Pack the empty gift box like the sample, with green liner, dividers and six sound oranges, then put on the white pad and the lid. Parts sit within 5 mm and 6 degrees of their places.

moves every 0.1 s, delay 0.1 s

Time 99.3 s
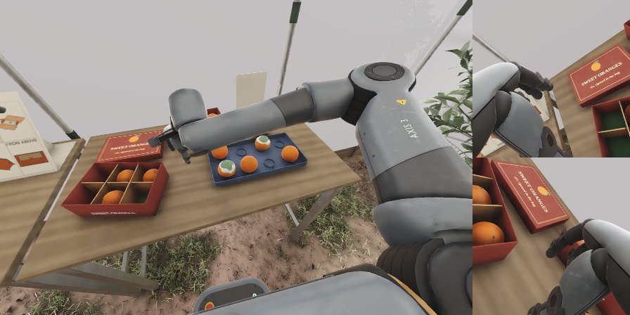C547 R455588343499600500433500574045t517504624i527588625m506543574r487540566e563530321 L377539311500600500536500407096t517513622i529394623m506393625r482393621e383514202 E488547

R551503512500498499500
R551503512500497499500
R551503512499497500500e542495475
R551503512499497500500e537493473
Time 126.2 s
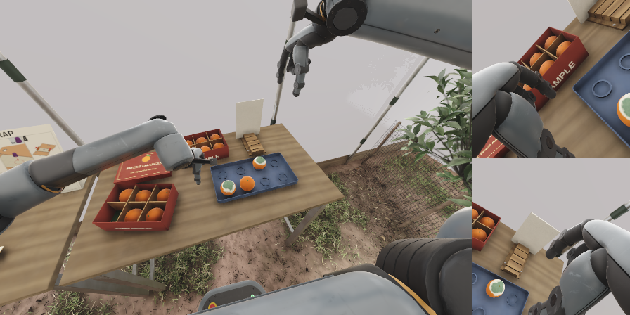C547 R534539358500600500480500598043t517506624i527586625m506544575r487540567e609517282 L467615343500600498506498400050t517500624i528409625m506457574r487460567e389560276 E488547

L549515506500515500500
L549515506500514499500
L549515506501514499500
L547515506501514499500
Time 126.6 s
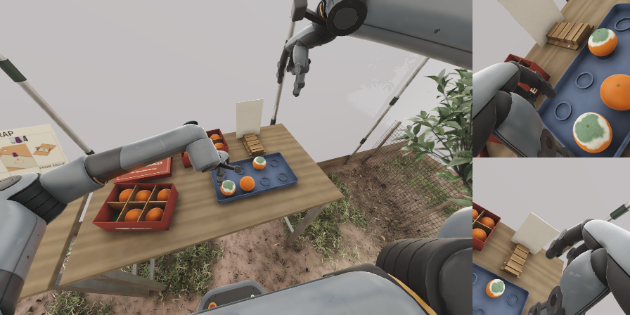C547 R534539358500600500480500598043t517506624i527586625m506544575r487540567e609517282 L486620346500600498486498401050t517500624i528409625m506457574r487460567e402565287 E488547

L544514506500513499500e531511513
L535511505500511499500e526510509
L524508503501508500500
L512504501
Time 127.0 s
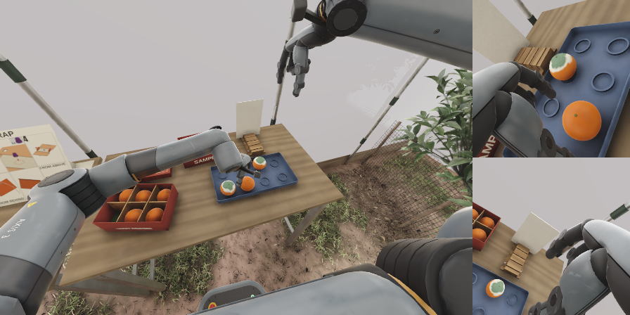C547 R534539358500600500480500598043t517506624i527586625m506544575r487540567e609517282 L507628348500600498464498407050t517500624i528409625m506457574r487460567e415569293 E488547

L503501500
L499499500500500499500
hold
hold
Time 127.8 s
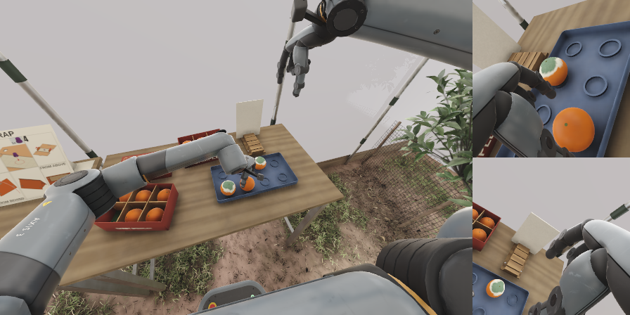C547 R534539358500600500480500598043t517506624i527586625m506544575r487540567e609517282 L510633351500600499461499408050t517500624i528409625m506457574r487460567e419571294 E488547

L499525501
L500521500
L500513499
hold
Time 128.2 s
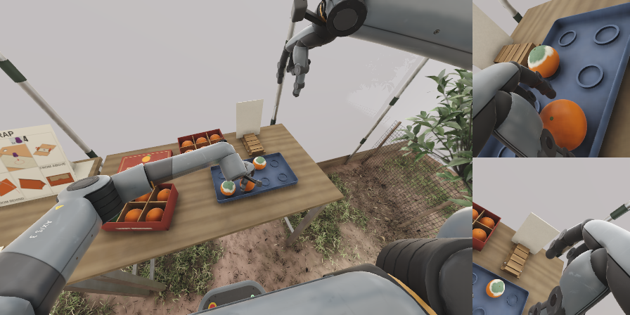C547 R534539358500600500480500598043t517506624i527586625m506544575r487540567e609517282 L511644351500600499461499408050t517500624i528409625m506457574r487460567e421575293 E488547

hold
hold
Lt500496500i499504500
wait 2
Lt500497500i500504500
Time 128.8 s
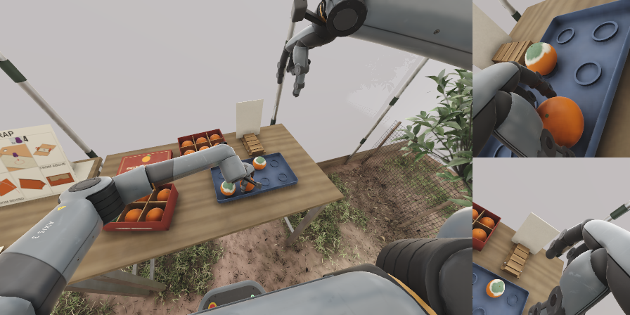C547 R534539358500600500480500598043t517506624i527586625m506544575r487540567e609517282 L511645351500600499461499408046t517497624i527411625m506457574r487460567e421576292 E488547

Lt500497500
Lt500497500i500499500
Lt500497500
Lt500497500
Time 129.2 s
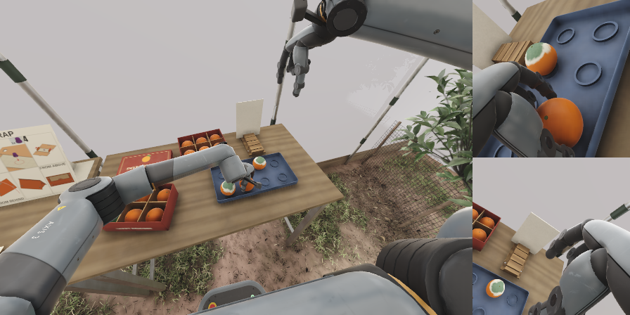C547 R534539358500600500480500598043t517506624i527586625m506544575r487540567e609517282 L511645351500600499461499408042t517493624i527413625m506457574r487460567e421576292 E488547

hold
Lt500498500i500499500
Lt500498500
hold
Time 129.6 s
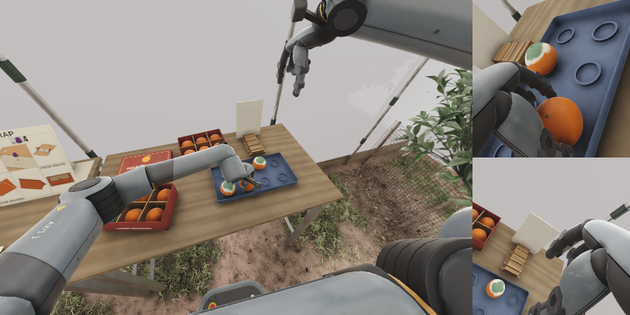C547 R534539358500600500480500598043t517506624i527586625m506544575r487540567e609517282 L511645351500600499461499408041t517491624i527411625m506457574r487460567e421576292 E488547

Lt500498500i500499500
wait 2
Lt500501500i500502500
Lt500496500i499506500m500500499r500500498
Lt500491499i499511500m500500497r500500497
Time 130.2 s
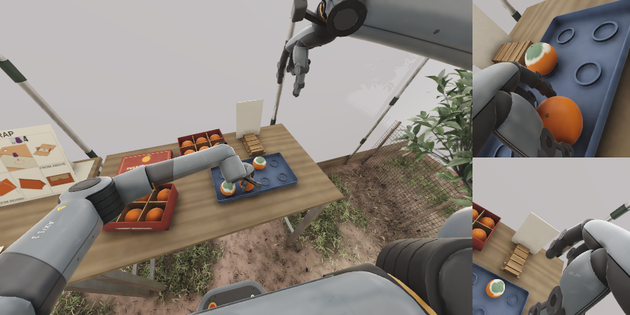C547 R534539358500600500480500598043t517506624i527586625m506544575r487540567e609517282 L511645351500600499461499408040t517490624i527411625m506457574r487460567e421576292 E488547

L500494500t500490499i499510500
L500485500t501489499i499511500m500500497r500500497e497497500
L500476500m500500497r500500497
L500472499t502490499i499511499m500500497
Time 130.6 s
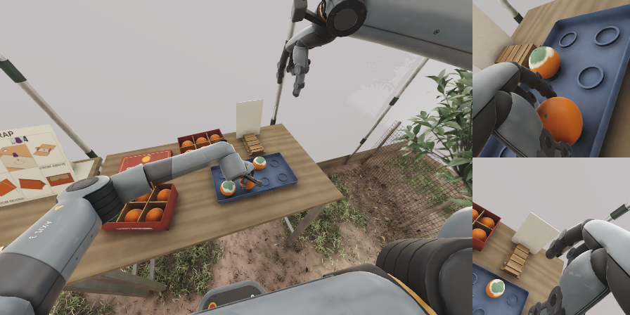C547 R534539358500600500480500598043t517506624i527586625m506544575r487540567e609517282 L511641351500600499461499408036t516488623i527414625m506456571r487460563e421575292 E488547

L496467499500498500500t502489499i499511499m500500497r500500497
L486463499500495500500m500500497
L473466496501491500500
L460475490500488501500m500500497r500499498e469490489
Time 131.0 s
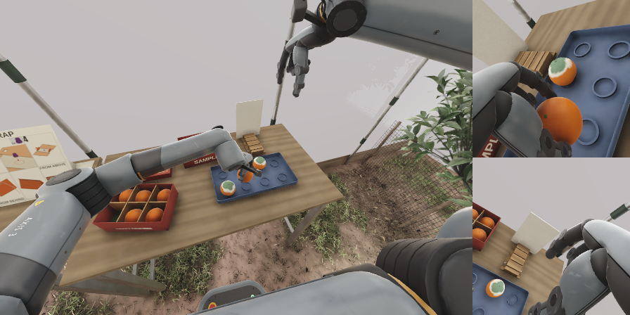C547 R534539358500600500480500598043t517506624i527586625m506544575r487540567e609517282 L506626351501600500466500406036t516488623i527414625m506456567r487460560e416569293 E488547

L453483486500486501500
L450489484500485500500
L450491484500485500500m500499498r500499498
L450493484499485500500
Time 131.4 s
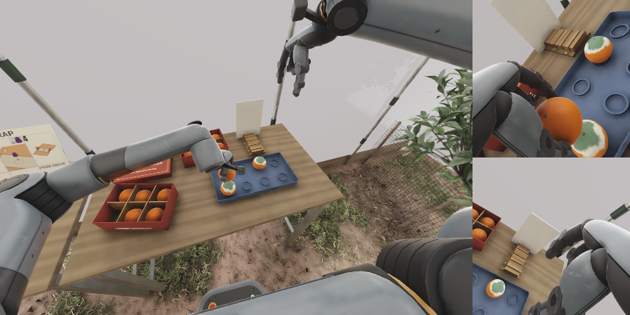C547 R534539358500600500480500598043t517506624i527586625m506544575r487540567e609517282 L486619345500600501487501401036t516488623i527414625m506456565r487459558e402565287 E488547

L450495484499486500500
L450496484499486501500
L449497484499485501500e473492469
L450497484500485500500
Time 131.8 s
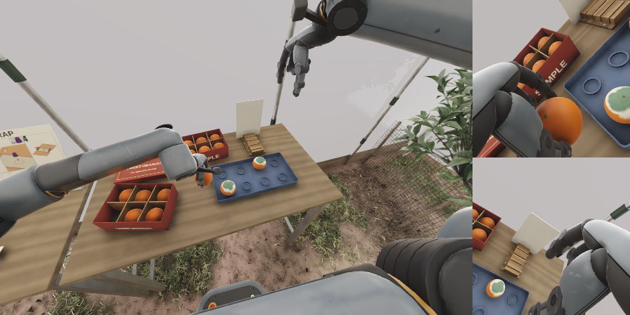C547 R534539358500600500480500598043t517506624i527586625m506544575r487540567e609517282 L467617339500600500506500400036t516488623i527414625m506455563r487458556e387560275 E488547

L449498484500485500500
L450497484499485500500
L450498484499485501500
L451499485500486501500
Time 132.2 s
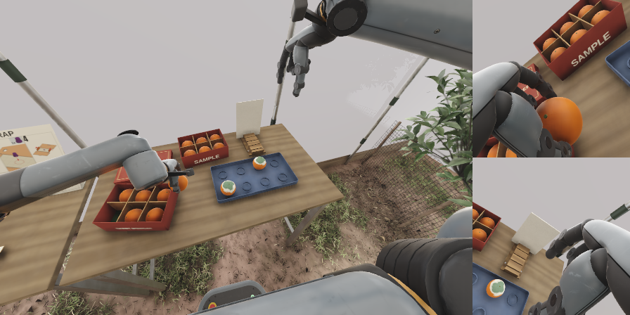C547 R534539358500600500480500598043t517506624i527586625m506544575r487540567e609517282 L442616332501600500531500405036t516488623i527414625m506455563r487458556e377555259 E488547

L450500485500486500500
L450500484500485500500
L450500484499485500500
L450501485499486500500
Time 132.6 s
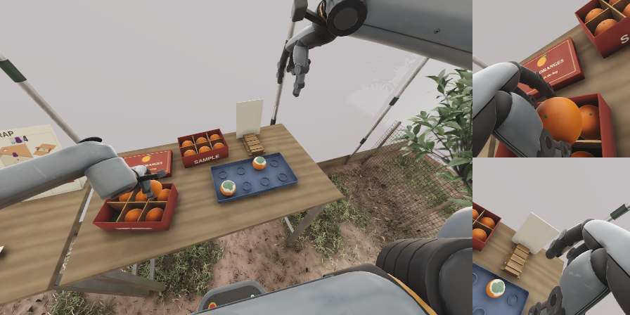C547 R534539358500600500480500598043t517506624i527586625m506544575r487540567e609517282 L420616325501600500551500414036t516488623i527414625m506455563r487458556e371546243 E488547

L450501485500486501500
L451502484500485501500
L452504485500485500500
L452506486500486500500
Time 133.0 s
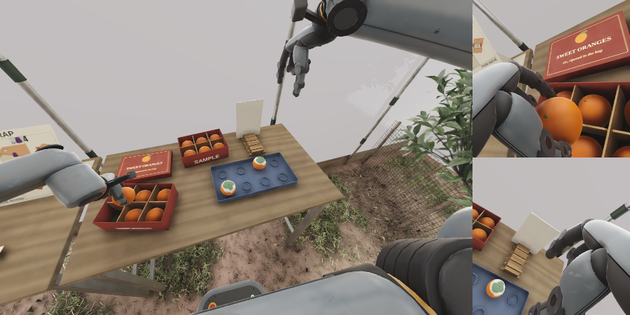C547 R534539358500600500480500598043t517506624i527586625m506544575r487540567e609517282 L399617318500600500569500427036t516488623i527414625m506455563r487458556e370537230 E488547

L460508487500488500500
L472510488499491500500
L485508491499494500500
L495504496
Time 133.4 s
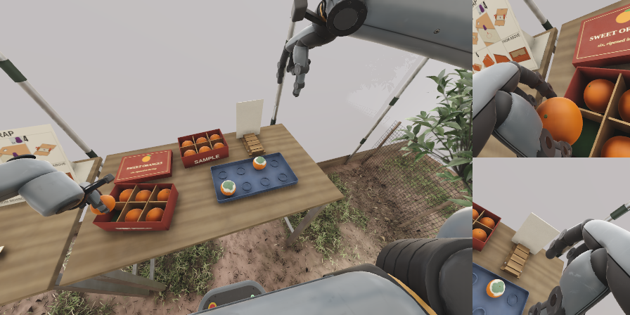C547 R534539358500600500480500598043t517506624i527586625m506544575r487540567e610517282 L383622313501600499579499439036t516488623i527414625m506455563r487458556e372533224 E488547

hold
L501499500
hold
hold
L501510501
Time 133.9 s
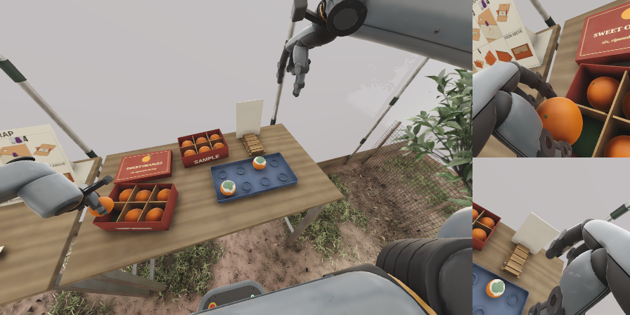C547 R534539358500600500480500598043t517506624i527586625m506544575r487540567e609517282 L383622312501600499580499440036t516488623i527414625m506455563r487458556e371532224 E488547

L502521502
L501527502500501500500
L500526501
L500522500
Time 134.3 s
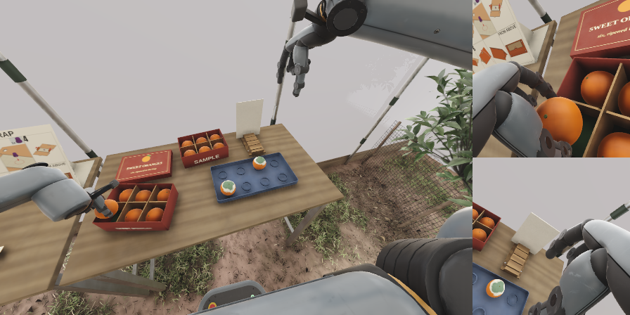C547 R534539358500600500480500598043t517506624i527586625m506544575r487540567e609517282 L383628313501600499580499440036t516488623i527414625m506455563r487458556e370537227 E488547

L500515499
L501508499
hold
hold
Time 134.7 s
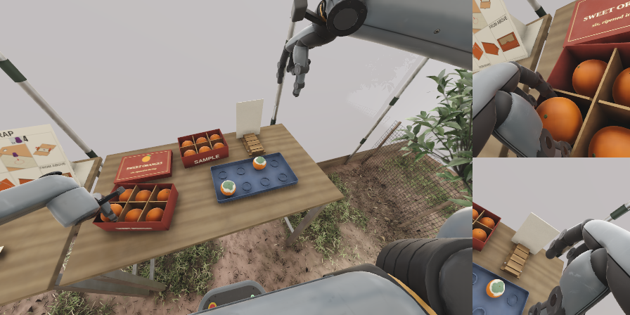C547 R534539358500600500480500598043t517506624i527586625m506544575r487540567e609517282 L383637313501600499580499439036t516488623i527414625m506455563r487458556e370542229 E488547

L500499500
Lt502492500i499508500r500499500
Lt501497500i500503500
Lt500501500i500499500r500501500
Lt500501500i500499500r500501500
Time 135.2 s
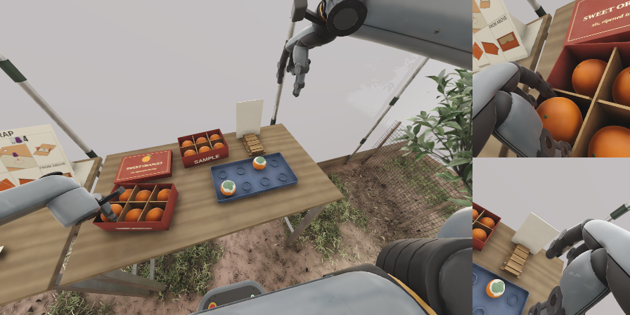C547 R534539358500600500480500598043t517506624i527586625m506544575r487540567e609517282 L383637313501600499580499439037t516488624i527413625m506455563r486457556e370542229 E488547

Lt500502500i500498500
Lt500503500
Lt500503500i500499500
Lt500503500i500501500
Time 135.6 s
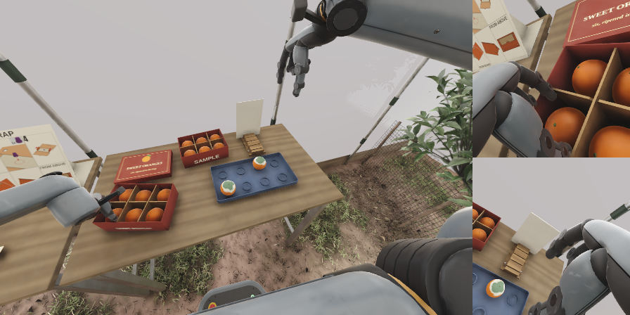C547 R534539358500600500480500598043t517506624i527586625m506544575r487540567e609517282 L383637313501600499580499439039t516489623i527412625m506455563r487458556e370542229 E488547

L500499500t500504500i500501500m500501503r500500502
L500492500m500501507r500501505
L500483500m500502507r500500507
L500477499m500500506r500501506
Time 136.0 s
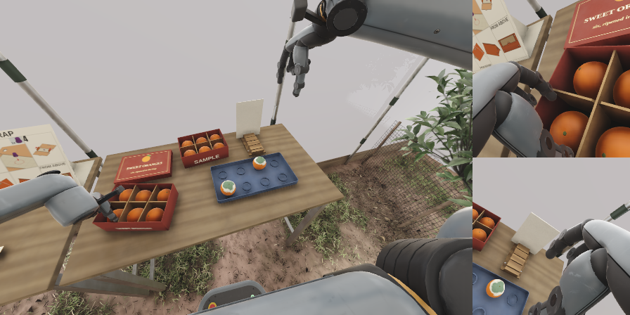C547 R534539358500600500480500598043t517506624i527586625m506544575r487540567e609517282 L383636313501600499580499439042t516493624i527413625m506456566r487459558e370541228 E488547

L501472499m500499505r500501505
L505466497t501501500m500499504
L509462493r500500502
L513463489
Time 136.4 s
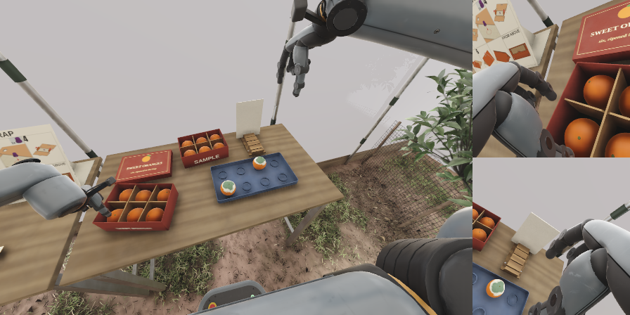C547 R534539358500600500480500598043t517506624i527586625m506544575r487540567e609517282 L385621312501600500580499439043t517494624i527413625m506456574r487460566e371534224 E488547

L517467487
L515475488
L510483492
L505491496
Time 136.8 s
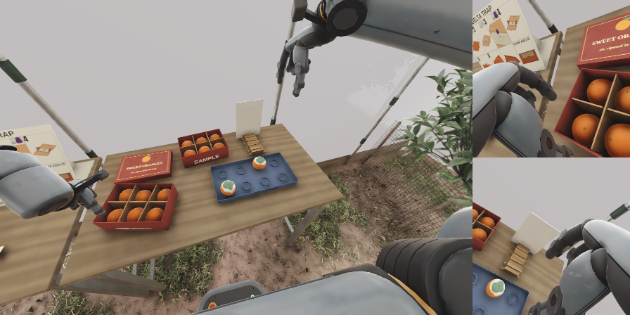C547 R534539358500600500480500598043t517506624i527586625m506544575r487540567e609517282 L390609308500600500580500439043t517495624i527413625m506456574r487460566e374524218 E488547

hold
hold
hold
L504504500500496500500t500498500i500503500
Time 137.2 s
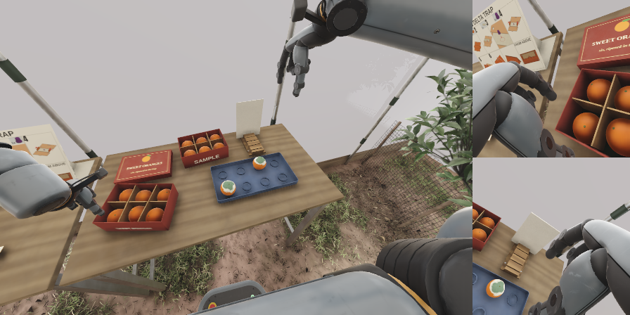C547 R534539358500600500480500598043t517506624i527586625m506544575r487540567e609517282 L391607306501600499580499439043t517495624i527413625m506456574r487460566e375523217 E488547

L509508501500492500500t500493500i499508500
L513512502500488500500t500489500i499512500
L515515502500485500500t500490500i499512500
L517516502500484500500t500491500i499512500
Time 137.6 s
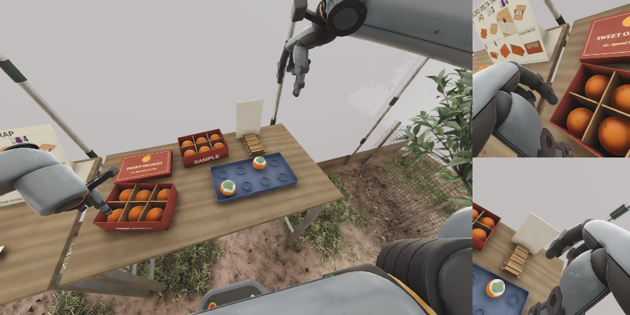C547 R534539358500600500480500598043t517506624i527586625m506544575r487540567e609517282 L395611307501600500587499451031t517487624i526422625m506456574r487460566e372529223 E488547

L518516502500483500500t500493500i499512500e495531532
L518516502500483501500t500493500i500505500e498531533
L518516502500483501500t500491500i500505500e501531533
L518516502500483500500t500499499i500504499
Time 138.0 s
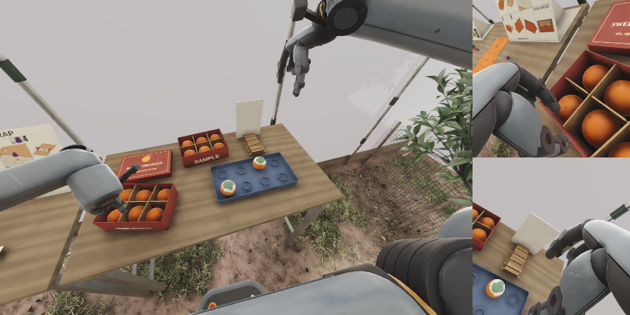C547 R534539358500600500480500598043t517506624i527586625m506544575r487540567e609517282 L403618308501600500597500475017t517478624i525433625m506456574r487460566e370542236 E488547

L518517501500484500500t500496499i499509498m500500498r500500499
L516521500499486500500t500497500i500501500m500500501r500500501
L514525499499489500500t500498500i500501500m500500501r500500501
L508525499t500494499i500504499m500500499r500500498
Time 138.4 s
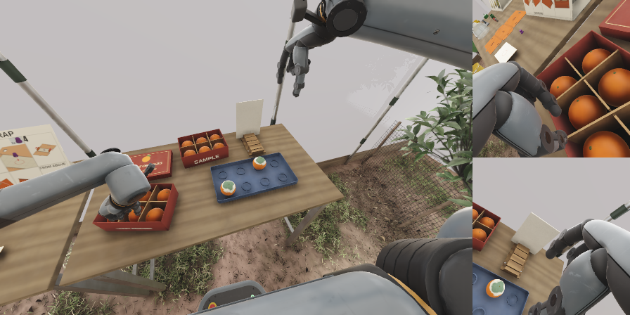C547 R534539358500600500480500598043t517506624i527586625m506544575r487540567e609517282 L411626308501600500600499498009t517473623i525439624m506456574r487460566e373555248 E488547

L502524499t499501500i500498500m500500501r500501500
L500520499500500500500t500497500i500501500m500500499r500500499
L500515500t500501501i501495501m500500501r500500501
L500508500
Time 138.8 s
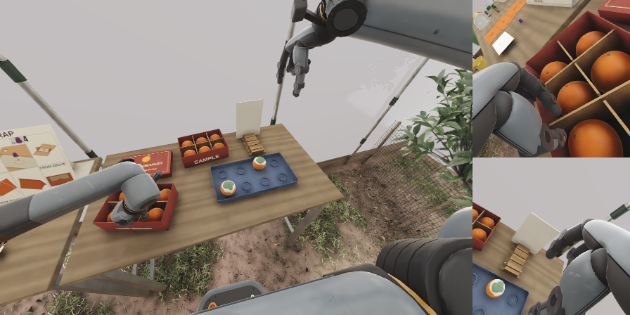C547 R534539358500600500480500598043t517506624i527586625m506544575r487540567e609517282 L412636308500600499600500501007t517471623i525439624m506456574r487460566e375562251 E488547

Lr500500501
L500500500
hold
Lt500497500i500502500
Lt500494500i500504500
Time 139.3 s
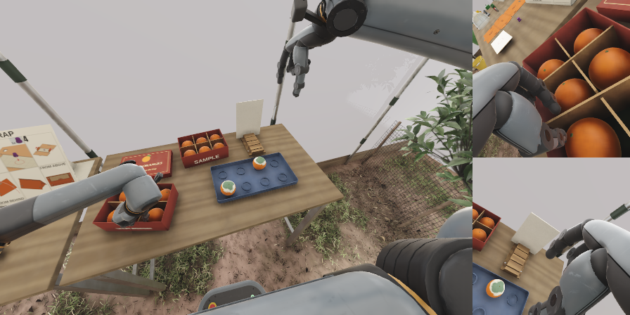C547 R534539358500600500480500598043t517506624i527586625m506544575r487540567e609517282 L412637308500600500600500501009t517472624i525436625m506456575r487460567e375563251 E488547

hold
Lt500495500i500504500
Lt500496500i500504500
Lt500496500i500504500
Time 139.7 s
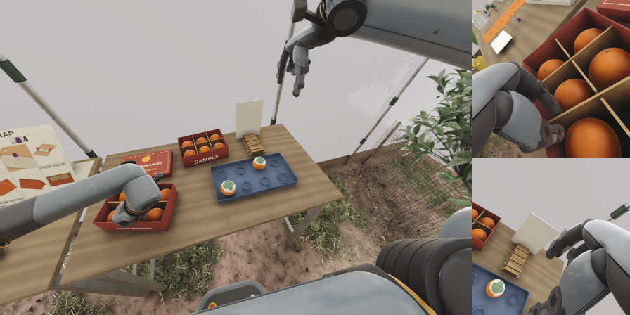C547 R534539358500600500480500598043t517506624i527586625m506544575r487540567e609517282 L412637308500600500600500501001t517466624i525440625m506456575r487460567e375563251 E488547

Lt500496500i500504500
Lt500495500i500505500
Lt500495500i500505500
Lt500499499i500502499
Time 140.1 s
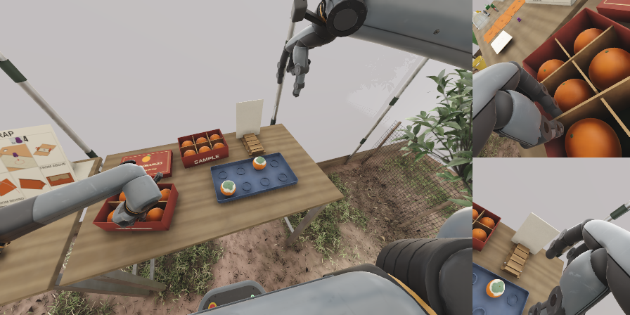C547 R534539358500600500480500598043t517506624i527586625m506544575r487540567e609517282 L412637308500600500600500501000t517462624i524444625m506456575r487460567e375563251 E488547

Lt501495498i500505498m500500498r500500498
Lt501493497i500507497m500500497r500500497
hold
L503500500t501493498i500507497m500500497r500500497
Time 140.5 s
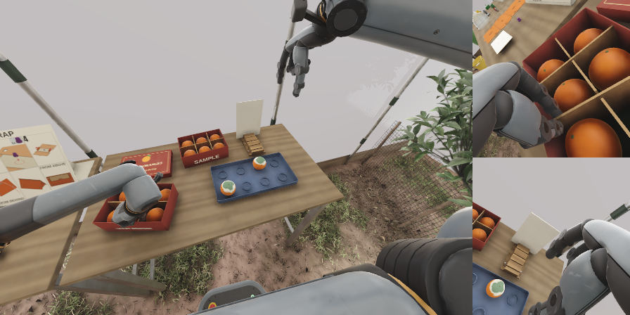C547 R534539358500600500480500598043t517506624i527586625m506544575r487540567e609517282 L412637308500600500600500501000t517460623i524445625m506456573r487460565e375563251 E488547

L506500500m500500497r500500497
L507500500m500500497
L507500500m500500497r500500497
L502499500
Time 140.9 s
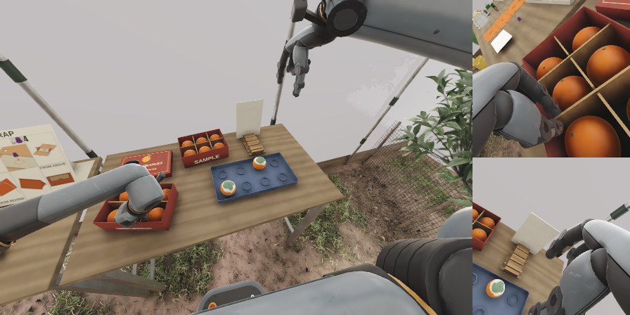C547 R534539358500600500480500598043t517506624i527586625m506544575r487540567e609517282 L414638308500600500600500501000t517460623i524445625m506456569r487460562e376564252 E488547

L497499500m500500497r500500497
L496500500
Li499508497m500500497r500499498
hold
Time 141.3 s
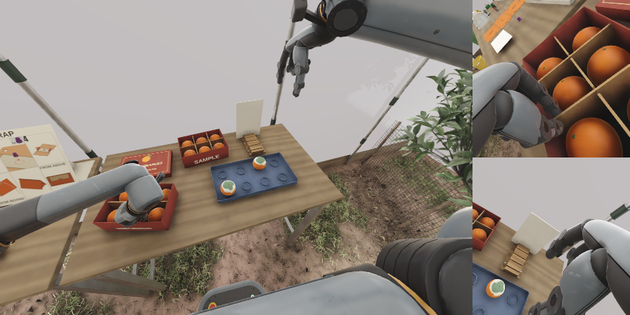C547 R534539358500600500480500598043t517506624i527586625m506544575r487540567e609517282 L413637308500600500600500501000t517460623i524445625m506456566r487460558e375564252 E488547

hold
Lt500495498i499506498m500499499r500499499
Lt500498499i500502499m500499500r500500501
Lt500501500i500499500m500500501r500501500
Lt500501500i500499500
Lt500502500i500498500
Lt500503500i500498500
